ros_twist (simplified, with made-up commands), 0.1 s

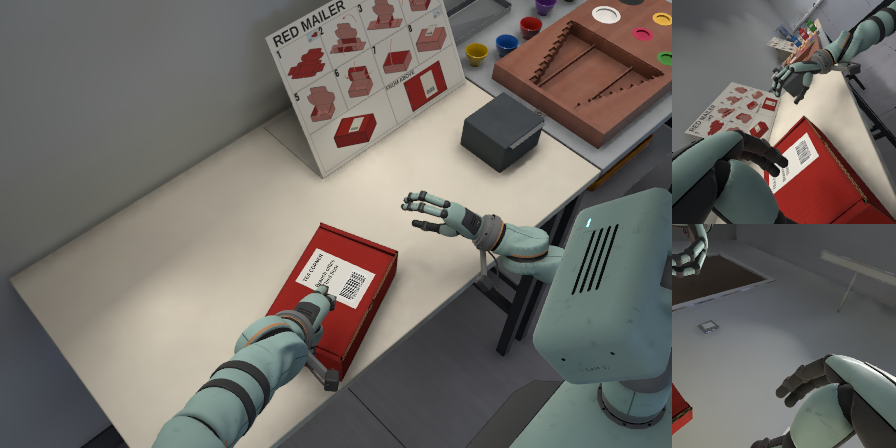R 499 -195 119, 89 34 -31, 24 24 94, 44, tips 13 11 105, 18 68 106, 4 68 105. L 452 82 141, 9 -17 -98, -41 89 -19, 64, tips 13 -1 104, 17 -78 105, 3 -77 105. Base. Camera 55 438 1116, 42 -42 -80, -72 -70 -1

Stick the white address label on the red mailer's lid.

right_twist: {linear: {x: 0.000, y: 0.000, z: 0.000}, angular: {x: 0.00, y: 0.00, z: 0.00}}
right_gripper: {position: 0.044}
right_thumb: {thumb_x: 0.000, thumb_y: 0.000, thumb_z: 0.000}
right_index: {index_x: 0.000, index_y: 0.000, index_z: 0.000}
right_middle: {middle_x: 0.000, middle_y: 0.000, middle_z: 0.000}
left_twist: {linear: {x: -0.064, y: 0.174, z: 0.035}, angular: {x: -0.19, y: -0.06, z: 0.18}}
left_gripper: {position: 0.065}
left_thumb: {thumb_x: 0.000, thumb_y: 0.000, thumb_z: 0.000}
left_index: {index_x: 0.000, index_y: 0.000, index_z: 0.000}
left_middle: {middle_x: 0.000, middle_y: 0.000, middle_z: 0.000}
cmd_vel: {linear: {x: 0.000, y: 0.000}, angular: {z: 0.00}}
